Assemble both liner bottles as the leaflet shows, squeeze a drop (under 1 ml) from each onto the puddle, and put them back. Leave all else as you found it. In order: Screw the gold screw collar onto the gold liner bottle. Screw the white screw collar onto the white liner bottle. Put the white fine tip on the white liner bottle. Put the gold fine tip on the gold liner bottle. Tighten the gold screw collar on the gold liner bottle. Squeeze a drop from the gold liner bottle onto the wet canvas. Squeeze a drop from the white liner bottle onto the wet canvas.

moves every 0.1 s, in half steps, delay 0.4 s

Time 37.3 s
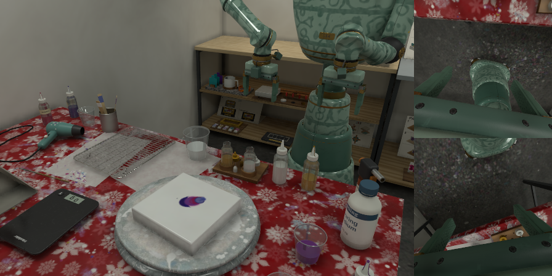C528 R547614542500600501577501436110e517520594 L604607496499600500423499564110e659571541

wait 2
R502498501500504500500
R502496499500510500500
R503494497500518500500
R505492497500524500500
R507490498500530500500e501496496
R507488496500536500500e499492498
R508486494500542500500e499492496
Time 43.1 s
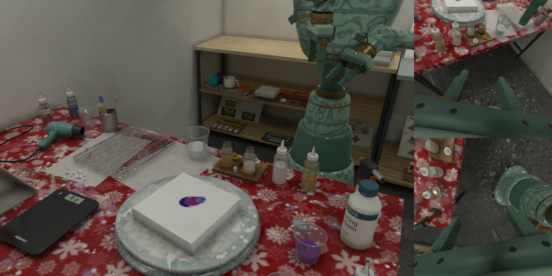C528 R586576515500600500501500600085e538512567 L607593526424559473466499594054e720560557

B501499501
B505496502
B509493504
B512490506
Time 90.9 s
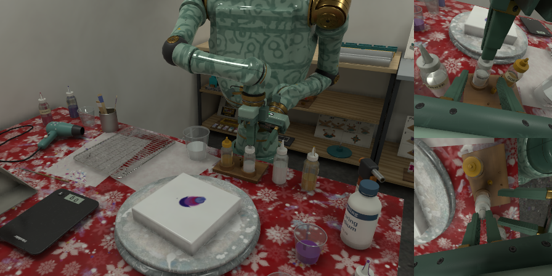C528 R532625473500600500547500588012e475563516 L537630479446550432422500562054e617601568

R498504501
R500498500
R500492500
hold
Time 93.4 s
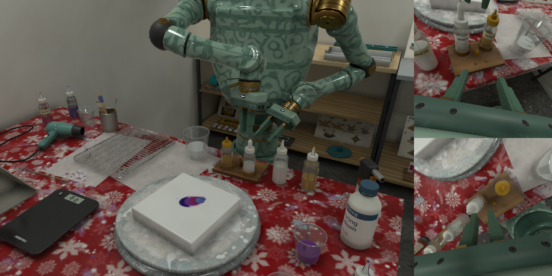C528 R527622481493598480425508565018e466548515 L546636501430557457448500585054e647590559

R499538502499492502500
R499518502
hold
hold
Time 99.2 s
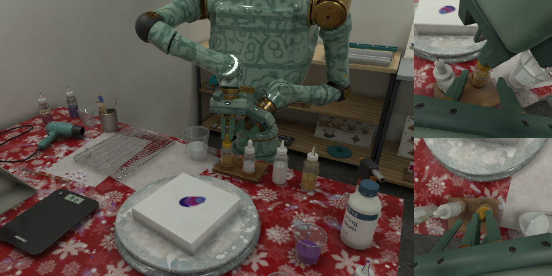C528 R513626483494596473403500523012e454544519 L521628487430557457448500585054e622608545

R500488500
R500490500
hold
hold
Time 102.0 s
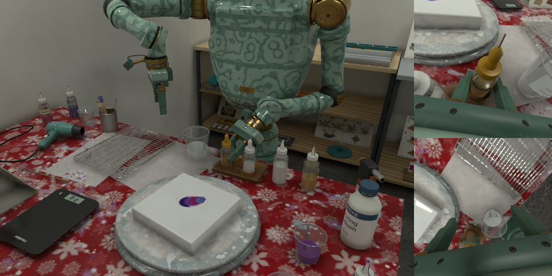C528 R461603495501600500472500596100e421533554 L512641481430557458448500586039e614611539

L500482500
L500466500502500501500
L500462500507494506500
L499460498513488512500
L491442487529474524500
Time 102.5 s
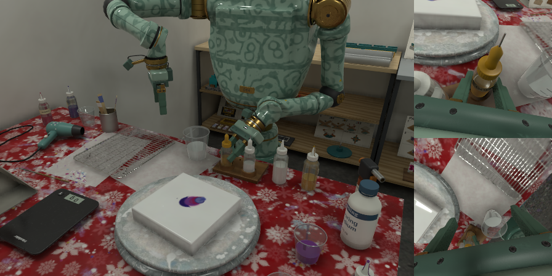C528 R461603495501600500472500596100e421533554 L512640480430557458449500586037e614611539

L480424472544462536500
L468414450558452546500e421506500
L454416430566448555500e426508452
L446432415572448558500e436506419
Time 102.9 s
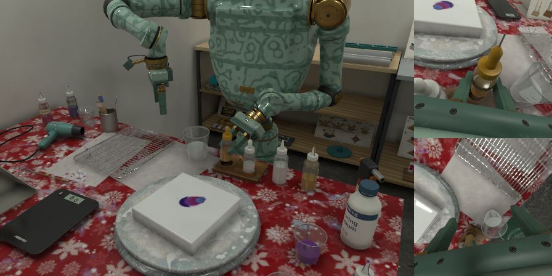C528 R461603495500600500472500596100e421533554 L511630479429555457441485579037e610611543

L443452409574450559500e447500410
L441472408575452561500e449494418
L441488408575454561500e445488434
L441496408577456562500e443484440
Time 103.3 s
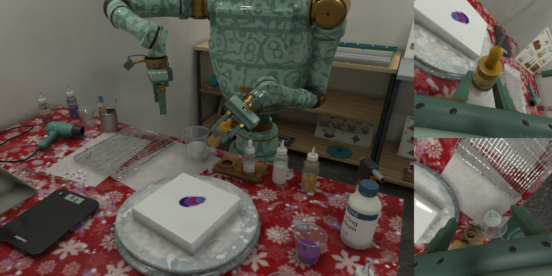C528 R461603495500600500472500596100e421533554 L500612463424547455439426527037e594612535

L441498408579458562500e443478440
L443498409581460563500e441470441
L445498409579464560500e442464439
L444500407581466561500e436456438
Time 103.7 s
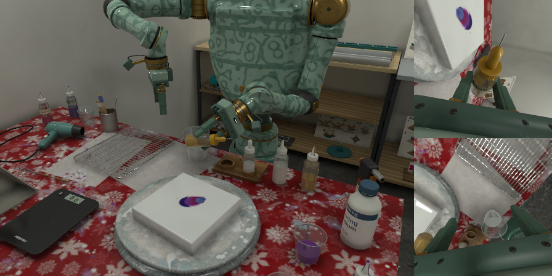C528 R461603495500600500472500596100e421533554 L489609445420539454473408470037e582610520

L443508409579468560500
L449522420572474556500
L459534435560480547500
L477538453541486532500
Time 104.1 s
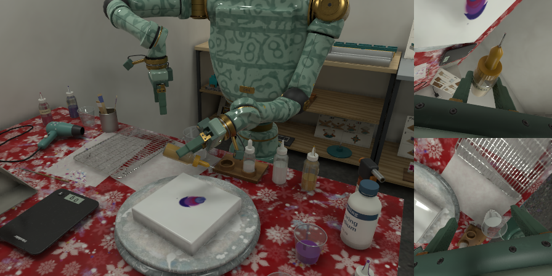C528 R461603495500600500472500596100e421533554 L475609423416528453530451418037e569602506

L489534472525492517500
L499522487
L501510496502498501500
hold
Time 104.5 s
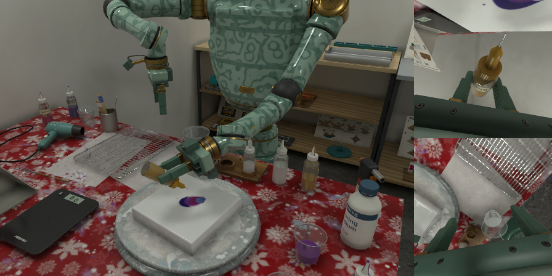C528 R461603495500600500472500596100e421533554 L467614411415521452548495412037e560589492

hold
L505502495
L509504490
L509504490
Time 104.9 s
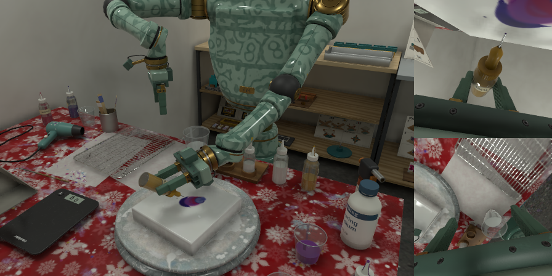C528 R461603495501600500472500596100e421533554 L466617409415520452549500413037e558586489

L506504493
L503502495
hold
hold
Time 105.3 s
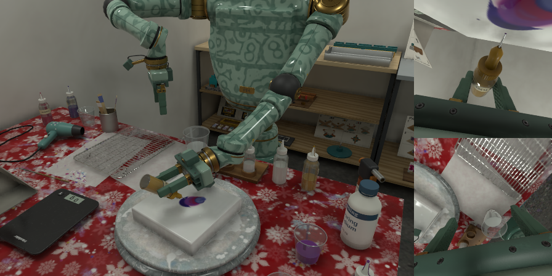C528 R461603495501600500472500596100e421533554 L467618408415521452550500413037e558585488

hold
L501496502500500500497
hold
L502496501
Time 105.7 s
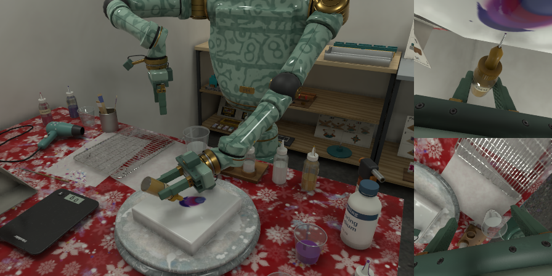C528 R461603495501600500472500596100e421533554 L468619407415521451550500413037e558584487

hold
L500496500
hold
L500496500
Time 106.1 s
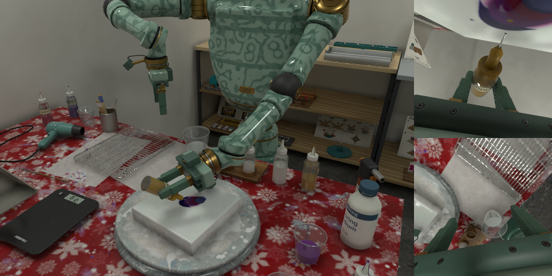C528 R461603495501600500472500596100e421533554 L468618407415521452550500413037e558585487

L502496501
hold
hold
hold
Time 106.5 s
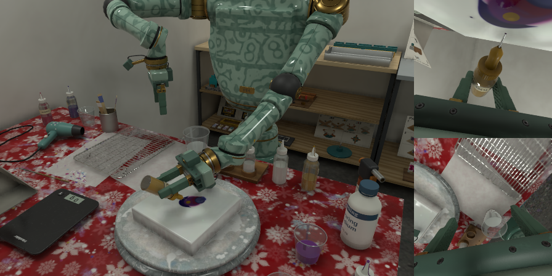C528 R461603495501600500472500596100e421533554 L468618407415521452550500413037e558585487

L499498502500500500496
L501496502499500498508
L506488508493502494500
L512478516483504487500
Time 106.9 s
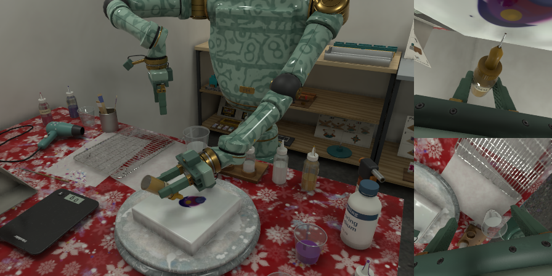C528 R461603495501600500472500596100e421533554 L468618407415521452550500413037e558585488

L523474539463512474500
L535474563443518458500e555564552
L548484579427524446500e565564559
L553494588419530439500e573556552
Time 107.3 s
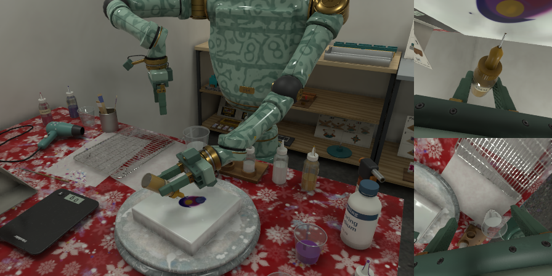C528 R461603495501600500472500596100e421533554 L469615408416522451548492413037e561589490

L555502591415536436500e583546538
L555504591414538434500e589534523
L555504591416542434500
L554502593418544435500
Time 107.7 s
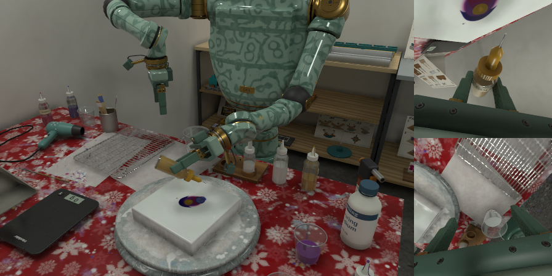C528 R461603495501600500472500596100e421533554 L478612424418530452520437425037e575603502

L553504590420548435500
L553504590420550435500
L555506591422552436500e583484468
L555510591424554436500
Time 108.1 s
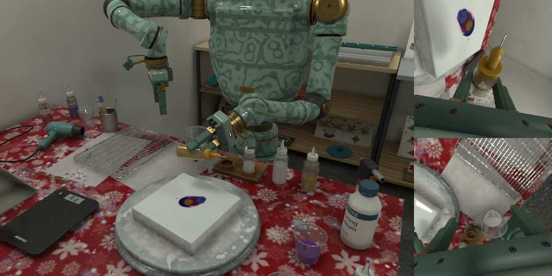C528 R461603495501600500472500596100e421533554 L490612444421540453466408480037e594608506

L555526589425558439500
L552546584429558440500
L543568571441548449500e546480483
L531578554456536462500
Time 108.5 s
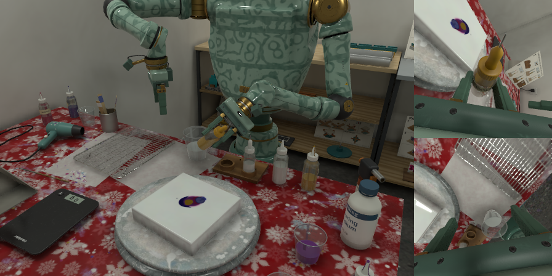C528 R461603495501600500472500596100e421533554 L503614466426550456433448553037e611606501

L519568530475524477500
L511546513490512489500
L505524505
L501508502
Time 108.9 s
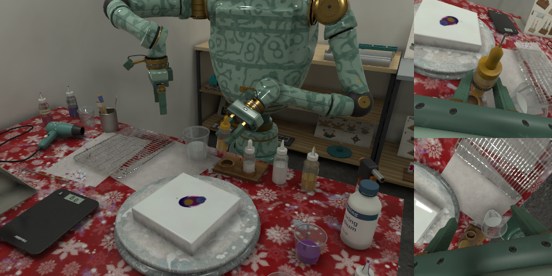C528 R461603495501600500472500596100e421533554 L511628480430557457446497584037e621602498

hold
hold
L501512498
L502524499
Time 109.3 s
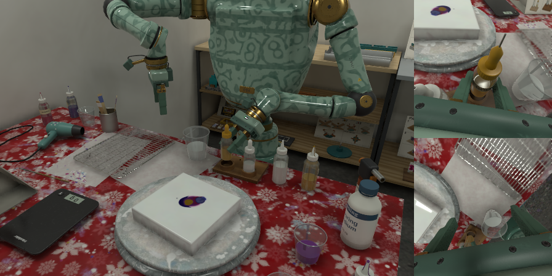C528 R461603495501600500472500596100e421533554 L512633481430558458449500586037e623602498

L502528501
L501524502
L500520500
L500516500
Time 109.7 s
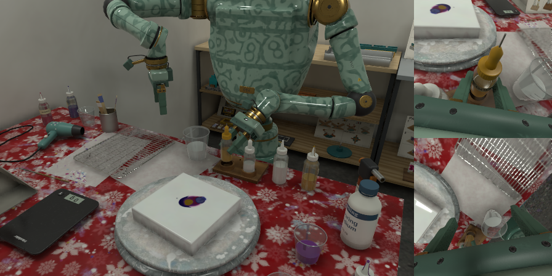C528 R461603495501600500472500596100e421533554 L512635480430558458449500586037e623602499

L502512501
L502506501500500500517
hold
L500500500
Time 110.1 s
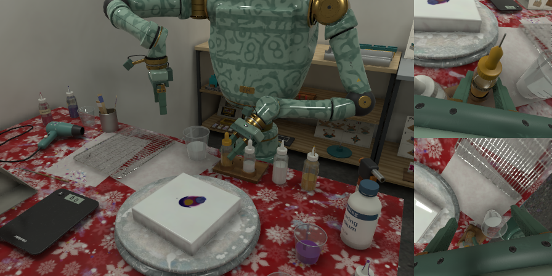C528 R461603495501600500472500596100e421533554 L512640480430558458449500586037e623602500

hold
L501498502
L514486510
L528472518
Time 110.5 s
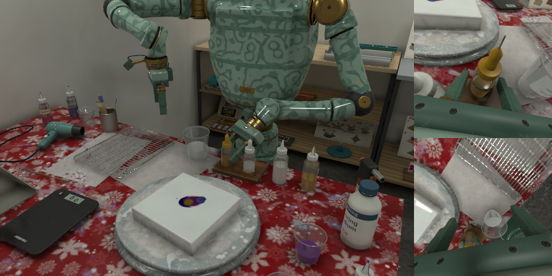C528 R461603495501600500472500596100e421533554 L512641480430558458449500586054e623602500

L540462523e539486502
L541458523e541484502
L527462515e526488503
L509468506e509494498
